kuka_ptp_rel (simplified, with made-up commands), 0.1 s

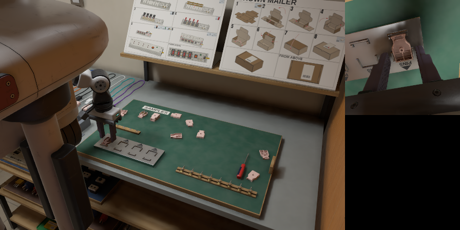R joints -84 107 104 134 87 68 -47, 565 118 854, 0 -1 -100, 0 100 -1, 40. Torso joints 633. Base. Camera -130 -481 1505, 76 37 -54, 43 -90 0

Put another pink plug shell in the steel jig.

PTP_REL {A1 0.69, A2 0.03, A3 -0.45, A4 -1.67, A5 -0.96, A6 0.44, A7 0.33}
